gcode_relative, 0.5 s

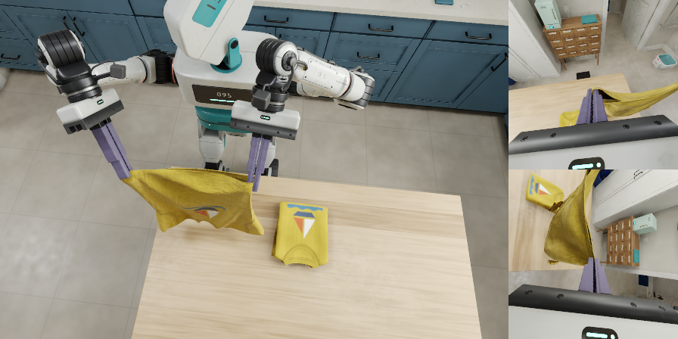R 531 -140 513, 60 36 -72, 79 -9 61, 3. L 528 138 512, 69 -9 -71, -6 -100 7, 2. Base. Camera 771 170 1155, -40 -5 -92, -11 99 0

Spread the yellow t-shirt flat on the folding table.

T1 G91 G1 X-30.3 Y0.5 Z-31.8 A-3.0 B4.7 C-0.1 S0.0
T2 G91 G1 X-29.8 Y0.1 Z-31.8 A1.1 B5.8 C0.2 S0.0
